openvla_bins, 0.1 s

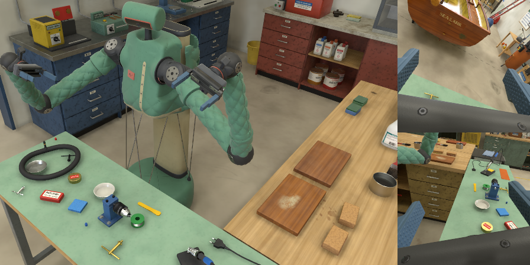R -681 -237 1519, 86 41 -31, -40 17 -90, 110. L -30 -116 1079, -64 56 -52, -74 -61 26, 110. Base. Camera 1052, 6 -82 -57

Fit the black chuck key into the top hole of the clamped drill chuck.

128 128 128 128 128 128 255 128 128 128 128 128 128 255 128 128 128
